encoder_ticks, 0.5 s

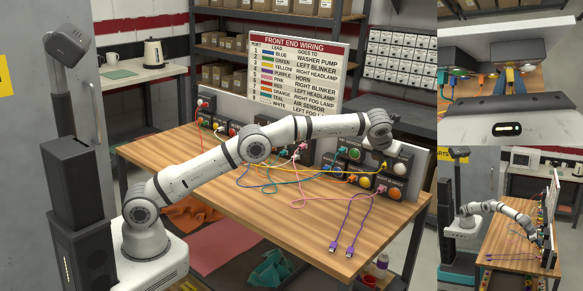R joints 42 54 33 26 67 -47, 723 -472 145, 59 2 -80, 1 -100 -1, 17. Torso joints 362. Base. Camera -522 -926 748, 64 65 -41, 71 -70 0
2524,2665,2420,2347,2813,1512,17,362,0,0,2048

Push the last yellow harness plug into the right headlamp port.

2521,2671,2410,2347,2809,1516,0,362,0,0,2048
